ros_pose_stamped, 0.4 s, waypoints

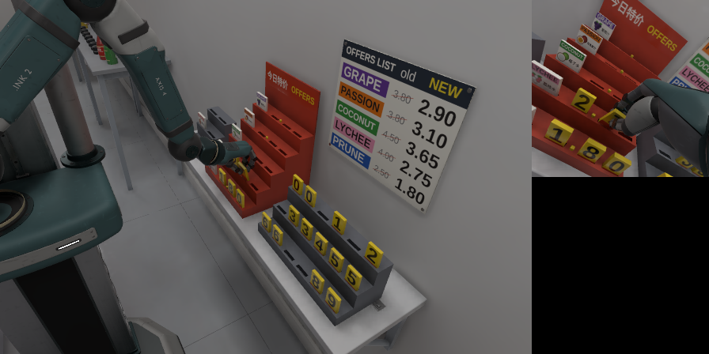R -32 554 116, -17 33 -93, 5 95 32, 4, tips 15 36 124, 24 54 126, 6 55 125. Base. Camera 687 174 688, -68 43 -60, 52 85 2
pose: {position: {x: -0.0319, y: 0.5543, z: 0.1159}, orientation: {x: -0.011, y: -0.982, z: -0.165, w: 0.088}}
gripper: {position: 0.0036}
thumb: {thumb_x: 0.0148, thumb_y: 0.0359, thumb_z: 0.1240}
index: {index_x: 0.0242, index_y: 0.0536, index_z: 0.1259}
middle: {middle_x: 0.0064, middle_y: 0.0554, middle_z: 0.1246}
base: {forward: 0.0000, left: 0.0000, turn_left: 0.000}

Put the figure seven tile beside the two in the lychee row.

pose: {position: {x: -0.0364, y: 0.5623, z: 0.1061}, orientation: {x: 0.029, y: -0.980, z: -0.189, w: 0.053}}
gripper: {position: 0.0000}
thumb: {thumb_x: 0.0159, thumb_y: 0.0466, thumb_z: 0.1208}
index: {index_x: 0.0227, index_y: 0.0488, index_z: 0.1238}
middle: {middle_x: 0.0061, middle_y: 0.0515, middle_z: 0.1230}
base: {forward: -0.0001, left: 0.0000, turn_left: 0.000}
